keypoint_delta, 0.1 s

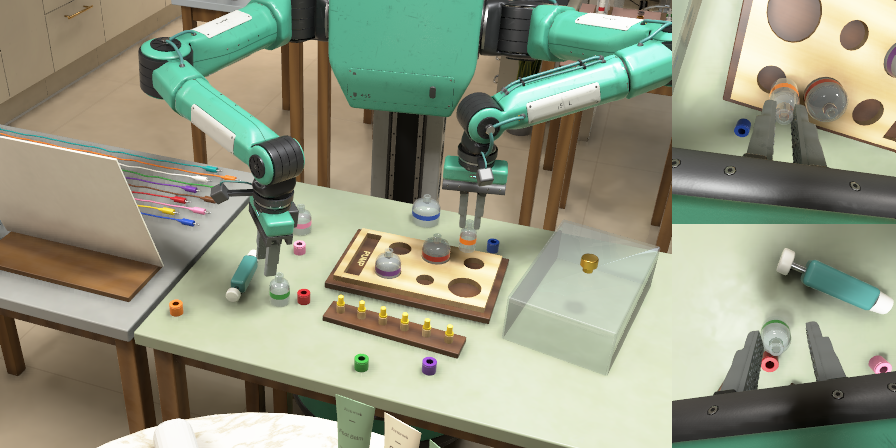R -113 871 1260, -11 99 4, -34 -8 94, 40. L 258 835 1345, 0 100 0, -98 0 18, 15. Base. Camera 959, 1 53 85, 100 -1 0

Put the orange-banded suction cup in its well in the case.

R441510483478498499509499506 L451498469505500498495500499 B500500500
